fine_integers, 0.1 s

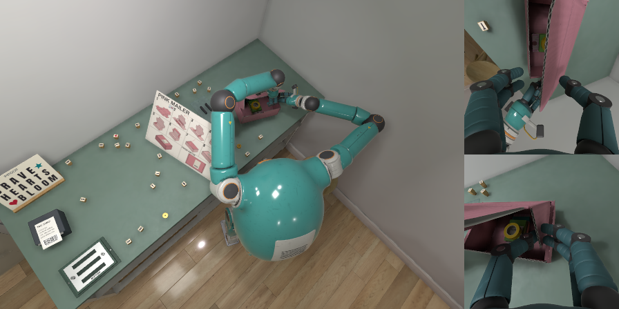R 560 -238 930, 71 28 -65, 25 -96 -15, 0, tips 0 -9 144, 12 6 144, -12 9 145. L 514 -126 1031, 27 -18 -95, 96 9 25, 57, tips 0 37 145, 12 -36 146, -12 -36 147. Base. Camera -193 411 2133, 36 -22 -91, -27 -95 12
56014,-23769,92956,-26446,-2444,-11715,0,0,-917,14390,1152,570,14357,-1151,869,14503,51423,-12609,103150,19210,20589,686,5676,0,3743,14517,1152,-3646,14633,-1151,-3639,14682,0,0,0

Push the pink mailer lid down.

56092,-23788,92757,-26510,-2463,-11630,0,0,127,13849,1151,71,14199,-1152,734,14436,53125,-12785,100522,18910,20916,550,4692,0,3275,14518,1151,-3190,14635,-1151,-3113,14683,-19,4,-1
